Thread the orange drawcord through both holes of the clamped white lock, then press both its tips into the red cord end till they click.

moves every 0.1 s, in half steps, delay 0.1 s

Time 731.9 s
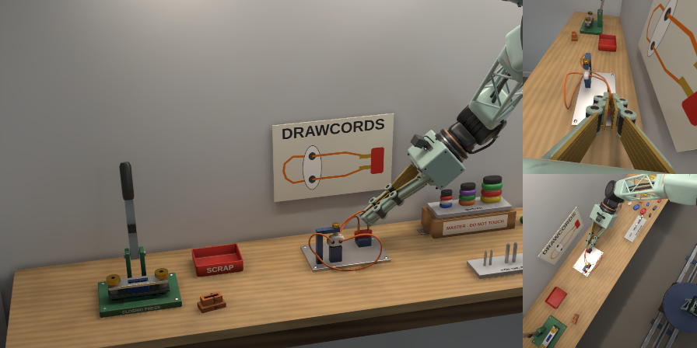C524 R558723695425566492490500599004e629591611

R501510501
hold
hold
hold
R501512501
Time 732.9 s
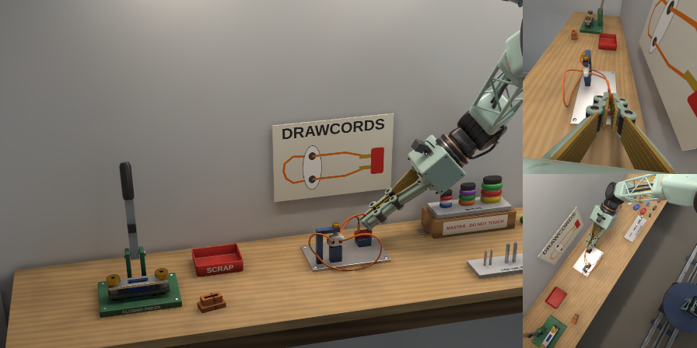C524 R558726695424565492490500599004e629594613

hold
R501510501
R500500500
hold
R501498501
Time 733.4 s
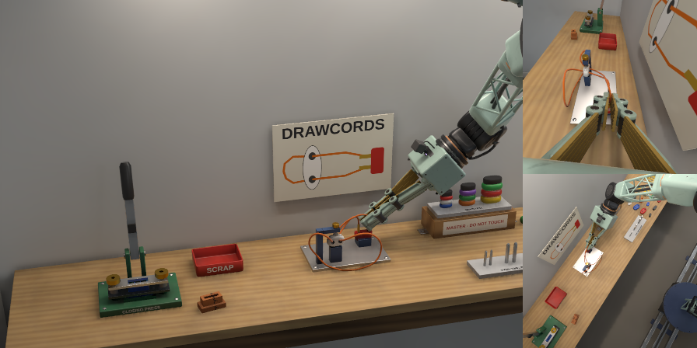C524 R558726695425565492490500599004e628593612

hold
hold
R501498501501502499510
hold
hold
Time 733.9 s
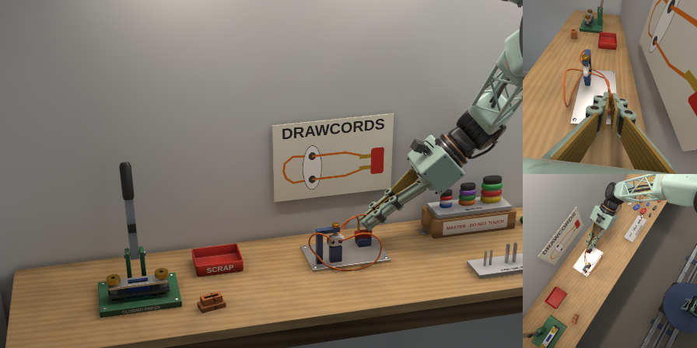C524 R558726695425566492490500600004e628593612

hold
R500500500
hold
R506492500
R518476501
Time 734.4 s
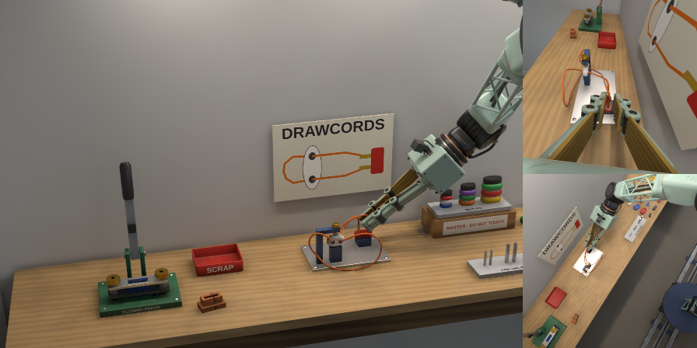C524 R558726695425566493491500600016e628593612

R530456501500500497540
R534440497500498494540
R532428487501498490540
R531416480503500483537
R529408473501500479500
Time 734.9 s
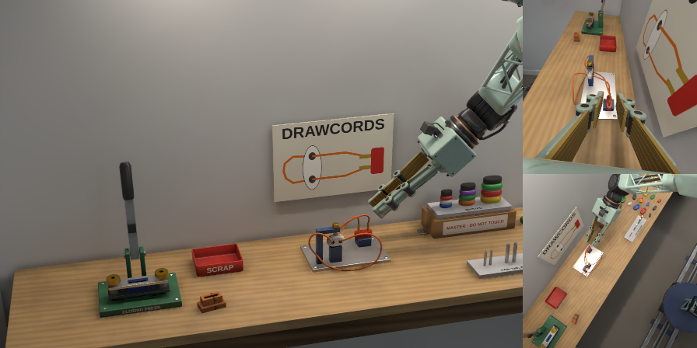C524 R566711693429570494491499600044e632577604

R528406471501498476500
R525416474500498477500
R522422477498498479500
R515446484498498484500
R507476493
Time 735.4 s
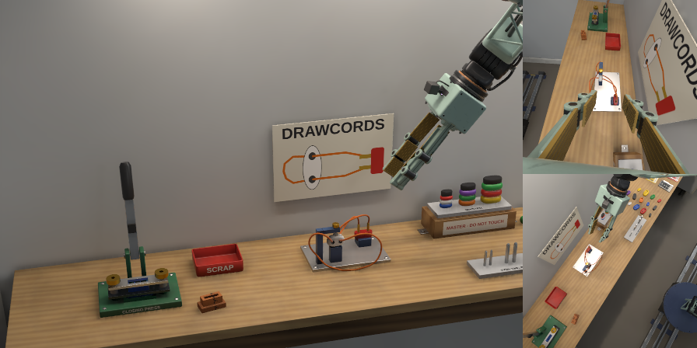C524 R573688687442582496491499600060e630557589

hold
hold
hold
hold
R500500500
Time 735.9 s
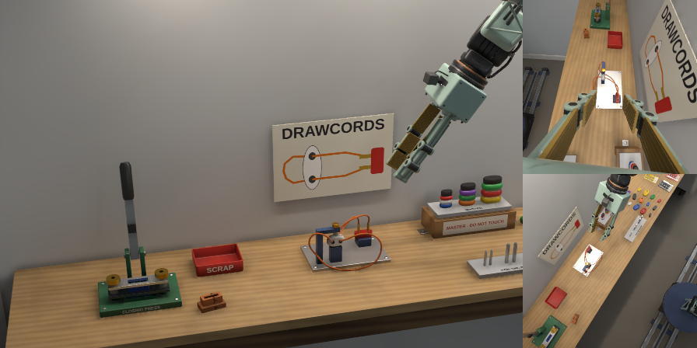C524 R573687686444583495490500600060e630557589

hold
hold
hold
hold
hold
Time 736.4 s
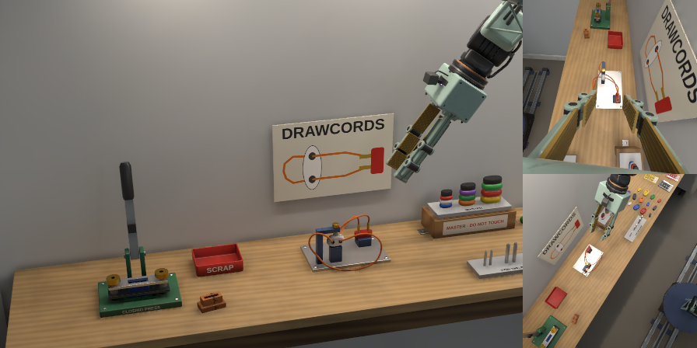C524 R573687686444583495490500600060e630557589

hold
hold
hold
hold
hold
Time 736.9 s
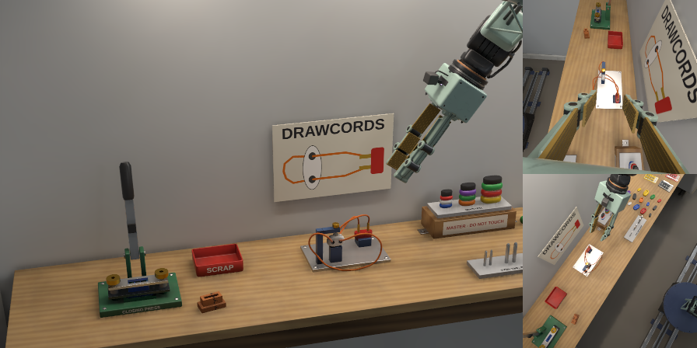C524 R573687686444583495490500600060e630557589

done
